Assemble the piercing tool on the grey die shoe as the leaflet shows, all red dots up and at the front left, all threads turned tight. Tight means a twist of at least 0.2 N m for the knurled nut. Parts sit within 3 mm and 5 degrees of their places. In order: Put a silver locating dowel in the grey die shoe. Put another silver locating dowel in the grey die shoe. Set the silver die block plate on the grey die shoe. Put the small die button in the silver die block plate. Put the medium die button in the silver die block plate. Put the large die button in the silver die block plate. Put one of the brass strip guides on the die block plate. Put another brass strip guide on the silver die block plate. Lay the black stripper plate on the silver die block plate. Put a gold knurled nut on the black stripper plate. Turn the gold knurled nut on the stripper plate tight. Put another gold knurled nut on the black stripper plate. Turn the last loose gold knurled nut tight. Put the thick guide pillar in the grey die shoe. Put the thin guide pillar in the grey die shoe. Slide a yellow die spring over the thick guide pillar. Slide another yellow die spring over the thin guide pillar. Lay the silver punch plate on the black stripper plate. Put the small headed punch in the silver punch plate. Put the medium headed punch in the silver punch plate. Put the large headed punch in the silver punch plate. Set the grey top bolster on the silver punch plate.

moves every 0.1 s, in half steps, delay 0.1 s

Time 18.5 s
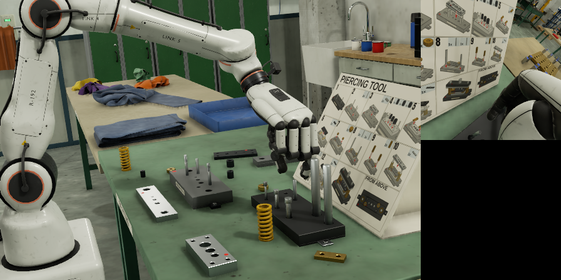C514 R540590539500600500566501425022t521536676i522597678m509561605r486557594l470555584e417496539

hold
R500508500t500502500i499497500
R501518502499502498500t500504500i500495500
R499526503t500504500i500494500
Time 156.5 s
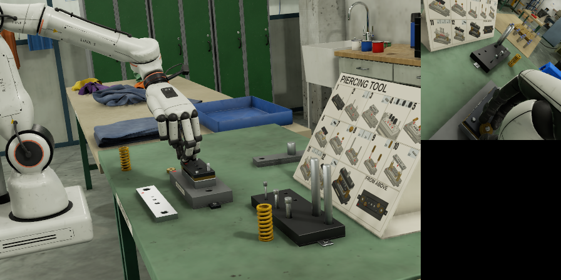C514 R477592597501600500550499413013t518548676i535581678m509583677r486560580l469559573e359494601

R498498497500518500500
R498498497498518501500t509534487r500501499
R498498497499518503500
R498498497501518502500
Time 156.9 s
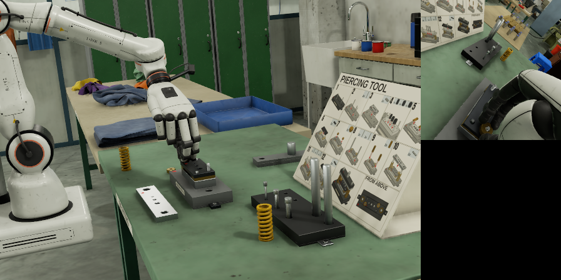C514 R477592598502600500538499408013t518548676i535581678m509583677r486560580l469559572e363494602

R498498497500518500500t510534487
R498498497500518500500
R498498497500518500500
R498498497501516502500t511534487i495483493
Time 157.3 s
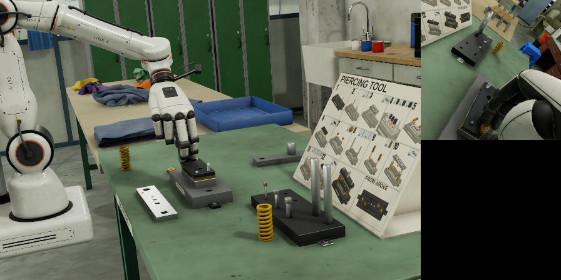C514 R477592598502600500526500403013t518548676i535581678m509583677r486561579l469559572e368493603

R498498497501516502500
R498498497500518500500
R498498497498518501500
R498498497498514501500t512534487
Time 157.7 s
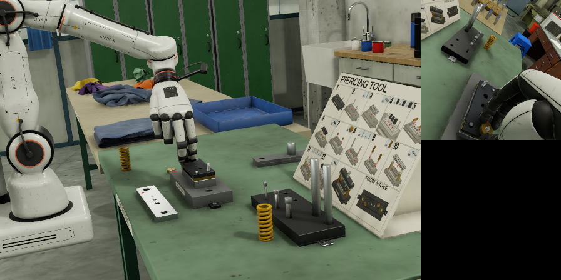C514 R477592598501600500514500401013t518548676i535581678m509583677r486561579l469559572e372493604

R498498497500510500500
R498498497500508500500
R498498497500506500500t513534486
R498498497500506500500
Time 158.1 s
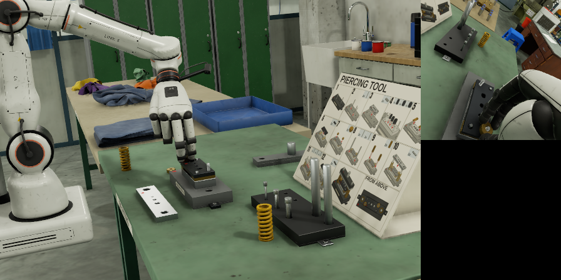C514 R477592598501600499508499400013t518548676i535581678m509583677r486561579l469559572e374493605

R498498497501508502500
hold
Rt514534487i494482493
hold
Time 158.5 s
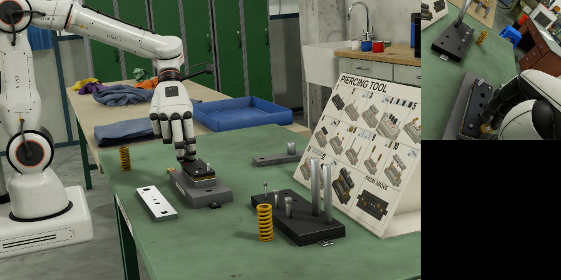C514 R477592598501600500505500400013t519548676i535581678m509583677r486561579l469559572e376493605

R499498498500500500500
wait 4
Rt510528490i497484494m500488494
Rt504511497i499494498m500495498
R497496499t500499500i500501500m500501500
Rt500499500
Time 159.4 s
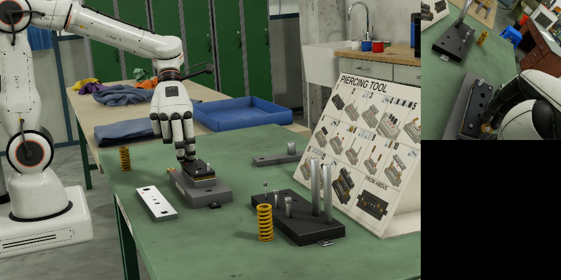C514 R477592598501600500505500400014t521548676i534582678m509584677r486561579l469559572e376493605

R499496498t500499500i499502500m500502500
R499494498t500498500i499501500m500502500
R500486500t501496500i499505500m500505500r500499501l500499501
R498476501t501490500i500513499m500510500r500500505l501498505
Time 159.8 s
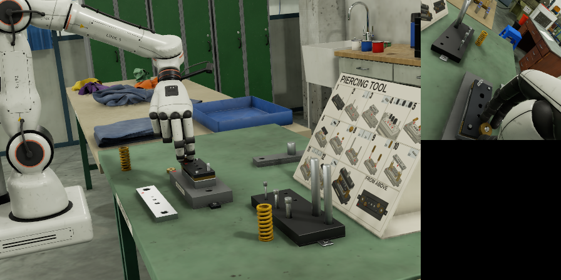C514 R477591598501600500505500400020t520545677i534585679m509586678r486561579l469559572e375493605

R497464507500502500500t501487500i500516499m500515500r500498505l500498504
R491460517500504500500m500511500r500498509l501498508
R480474545500508500500t500495500i500505500r500500506
R468496571501512502500t500499500r500500505l501499505
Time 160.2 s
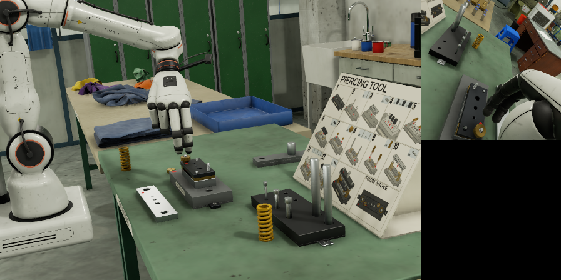C514 R476584599501600500503500400047t521532677i534601678m509601678r486558586l469556578e373493604

R465518582501516502500r500500503
R465536582501516502500l501500502
R466550576501514502500r500499502
R468558568502512503500r500499502l500500502
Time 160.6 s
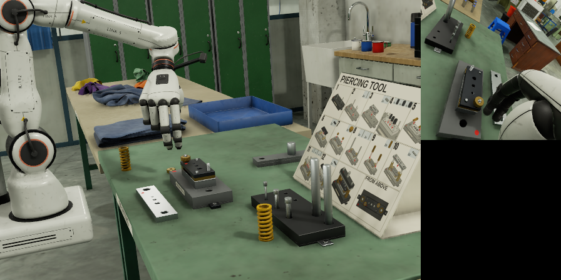C514 R469587616501600499492499400049t521531677i534602678m509602678r486558592l470555583e377493606

R476558549504510502500l500500501
R485556530503506501500
R491544512
R495530503
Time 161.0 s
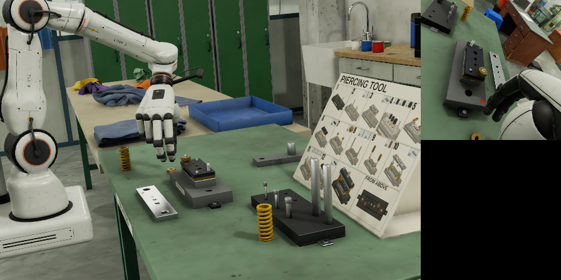C514 R464599628501600499485499401049t521531677i534602678m509602678r486557593l470555585e384494611

R499512498
R499504498503500501500
hold
hold
